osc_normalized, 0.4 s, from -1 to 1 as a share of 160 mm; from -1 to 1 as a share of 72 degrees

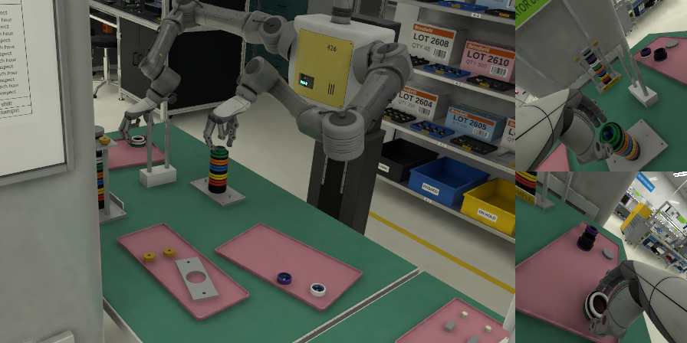R 508 -467 28, 0 0 -100, 94 -35 0, 48, tips 13 18 134, 26 81 135, 7 82 135, -11 43 70. L 513 -33 164, -1 0 -100, -99 17 1, 39, tips 14 -23 134, 26 -78 136, 7 -77 136, -11 -46 61. Base. Camera 1483 1000 755, -67 -61 -43, -70 71 9

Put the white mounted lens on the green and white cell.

[-0.002, 0.019, 0.059, 0.001, 0.001, 0.007, 0.38, 0.003, 0.026, -0.004, -0.003, -0.027, -0.003, 0.000, -0.019, -0.004, 0.000, 0.000, -0.017, 0.105, 0.399, -0.045, 0.000, 0.000, 0.000, 0.14, 0.000, 0.000, 0.000, 0.000, 0.000, 0.000, 0.000, 0.000, 0.000, 0.000, 0.012, 0.037, 0.000, 0.000, 0.000]
